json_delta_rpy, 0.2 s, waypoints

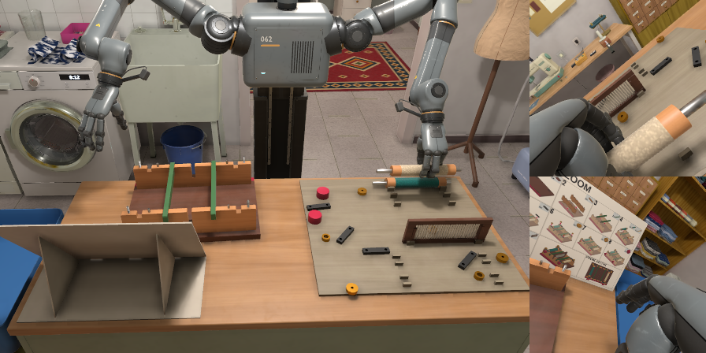R 425 -510 224, 0 0 -100, 91 -42 0, 96, tips 17 -13 122, 29 106 123, 6 107 125, -18 107 121. L 453 383 116, 0 0 -100, -100 0 0, 27, tips 17 -25 123, 26 -69 124, 6 -69 124, -14 -42 56. Base. Camera 1452 -128 839, -80 4 -60, 4 100 1

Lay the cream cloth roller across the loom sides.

{"right": {"position": {"x": -0.1, "y": -0.2, "z": -0.1}}, "left": {"position": {"x": -0.1, "y": -0.1, "z": 0.6}, "grip": 0.13, "thumb": {"thumb_x": 2.1, "thumb_y": -19.4, "thumb_z": -5.7}, "index": {"index_x": -0.9, "index_y": 10.4, "index_z": -2.7}, "middle": {"middle_x": 0.0, "middle_y": 10.4, "middle_z": -3.7}, "ring": {"ring_x": 0.1, "ring_y": 0.0, "ring_z": -0.1}}, "base": {"forward": 0.0, "left": 0.0, "turn_left": -1.8}}
